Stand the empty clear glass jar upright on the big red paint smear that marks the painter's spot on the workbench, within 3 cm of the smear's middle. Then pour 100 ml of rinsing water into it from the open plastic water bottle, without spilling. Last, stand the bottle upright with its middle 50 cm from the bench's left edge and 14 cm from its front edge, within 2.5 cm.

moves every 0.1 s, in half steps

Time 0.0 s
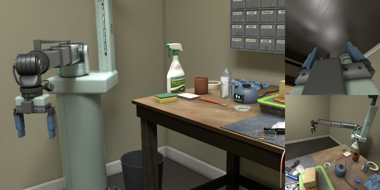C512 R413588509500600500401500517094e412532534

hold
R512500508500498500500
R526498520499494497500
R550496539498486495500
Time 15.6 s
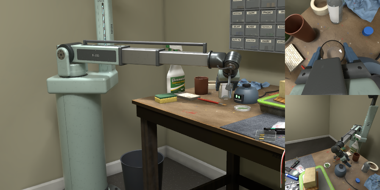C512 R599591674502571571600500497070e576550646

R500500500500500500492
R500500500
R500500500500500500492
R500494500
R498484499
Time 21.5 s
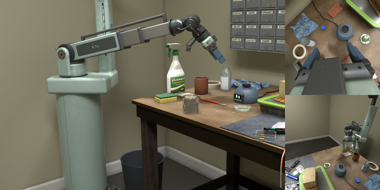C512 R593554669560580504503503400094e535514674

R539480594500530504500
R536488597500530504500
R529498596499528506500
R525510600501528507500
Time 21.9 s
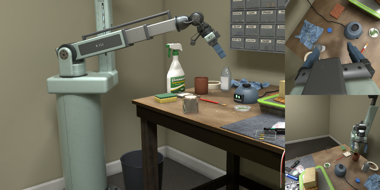C512 R600552689556582491481502402094e543510698

R516526600502526505500
R506544593500526504500
R499558580500522504500
R495566572500518504500
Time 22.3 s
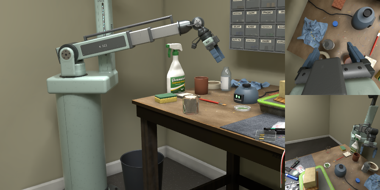C512 R601561708551584481464501407094e547516720

R493562557501514503500
R494546538499510502500
R496528521499506502500
R498512508
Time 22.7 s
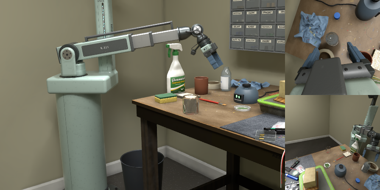C512 R600570715548585477458500409094e548525730

hold
hold
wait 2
R503512499500500496492
R505528498496500491500
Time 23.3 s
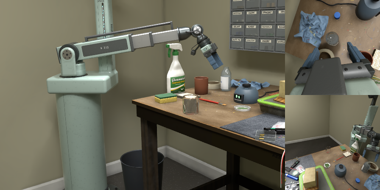C512 R600571715549584478458500409094e547526730

R509544496493500483500
R514552494490500477500
R519554489487500473500
R517542493490500479500
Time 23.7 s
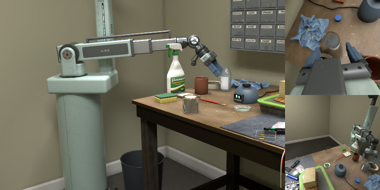C512 R603581714561574472458500409086e543540732

hold
R501502498499500497500
hold
hold
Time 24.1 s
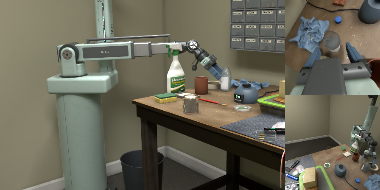C512 R604583713564571471458500409086e542543732

R509512496499500497500
R520524492498500495492
R526532489496500494500
R529534488495500493500
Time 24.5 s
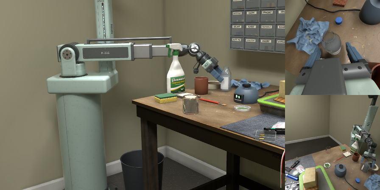C512 R607588712566568470458500409082e544548731

R526530489495500493492
R521524490496500494492
R512514495
R504504497
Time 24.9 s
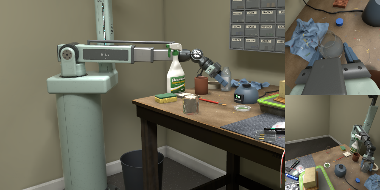C512 R612593710569565468458499409070e547554730

hold
hold
R500500500501500498495
hold
R500500500500500500495
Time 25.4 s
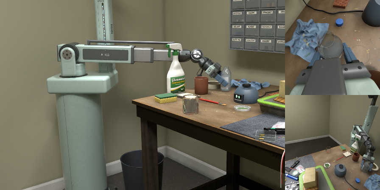C512 R612593710570564468458500409065e547554730

hold
R499500502500500500495
hold
R500500500500500500495
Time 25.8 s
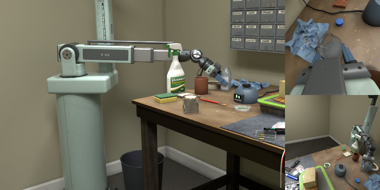C512 R612593710570564468458500409057e547554730

hold
R500498500500500500495
R500486500
R500470500
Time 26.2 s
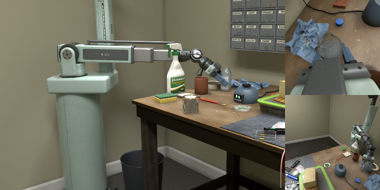C512 R612592710569564468458500409057e547553730

R500448500
R500426500503500499500
R497408501507504499500
R494400499513506497500
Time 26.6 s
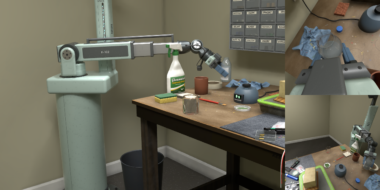C512 R612577710569565469457502410057e547541730

R490396493515506497500
R484394483517506497500
R477404466517508497500
R470416449520508497500
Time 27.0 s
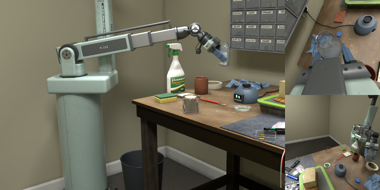C512 R608556706569567473453514413057e544521724

R466438431521508495500
R462456416522510496500
R462476407521510498500
R462490404521510498500
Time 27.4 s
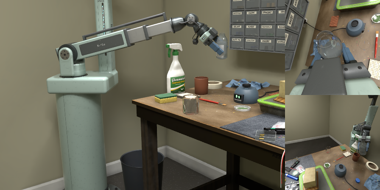C512 R601546690569570480448529419057e537512707

R461502401522510496500
R460512403525510495500
R458522407524510497500
R455530407524512497500
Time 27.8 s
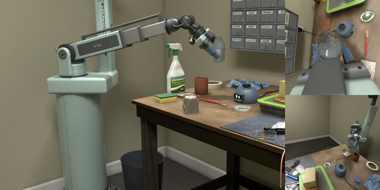C512 R592548669570570488444544430057e530513686

R454536414521512498500
R451542416521510498500
R450546423521510498500
R446554425522510496500
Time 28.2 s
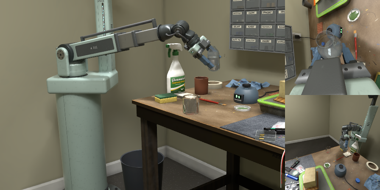C512 R582557652571570494440555442057e520521668

R443560431522510496500
R443562437521508498500
R440566442519508498500
R439568448517508497500
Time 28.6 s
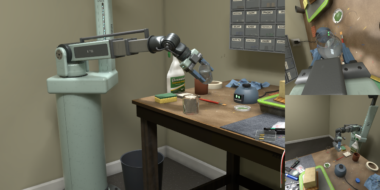C512 R570570638572569501438565456057e509533653

R444562460514506498500
R450556466512504499500
R464540477506504501500
R475528483504502500500
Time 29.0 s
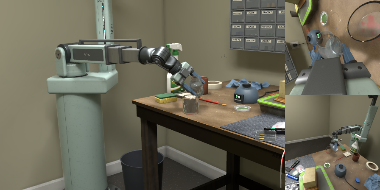C512 R560582631573568504438569464057e500543646

R488512492
hold
hold
hold
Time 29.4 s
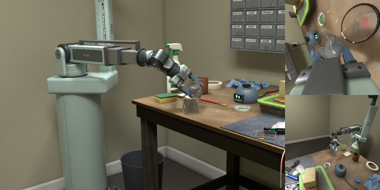C512 R558584630573568504438570464057e498545644

hold
hold
R501498503508500497500
R502498505514500494500
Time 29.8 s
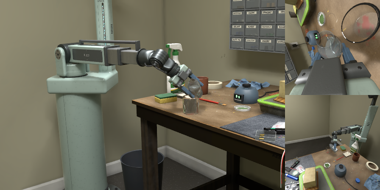C512 R559583630574567506438571466057e498545644

R503498508522500491500
R503496511528500490500
R503494511532500490500
R503490508533500488500
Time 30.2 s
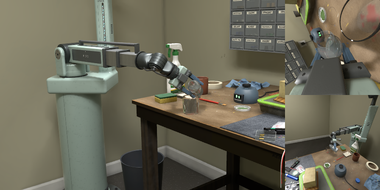C512 R559583632578560518443580480057e497548640

R501488507533500488500
R502486505532500490500
R503488504530500490500
R501490503525500490500
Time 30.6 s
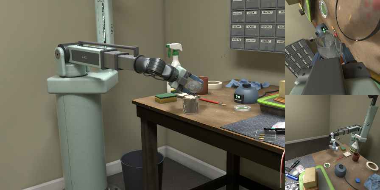C512 R560580633582548530450586499057e496552634

R499492502518500491500
R500494500509500496500
R500498500505500498500
R500498500
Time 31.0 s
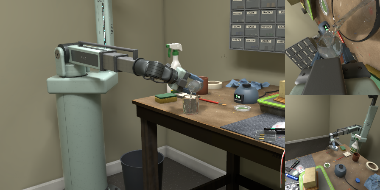C512 R560579633584542534453588508057e495554632

R500498500503500499500
R500496500504500497500
R500496500505500498500
hold
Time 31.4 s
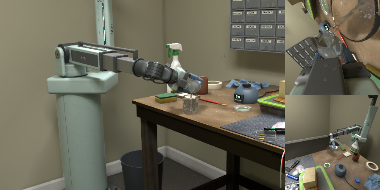C512 R560579633585540535454588510057e495554632

R500496500503500499500
R500496500504500497500
R500496500505500498500
R498498499505500498500
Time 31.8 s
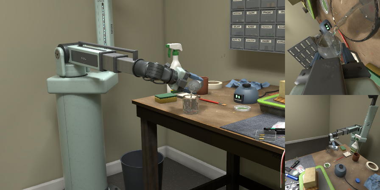C512 R560578633585538536455588513057e495555631

R498498499
R500498500504500497500
R500496500505500498500
hold
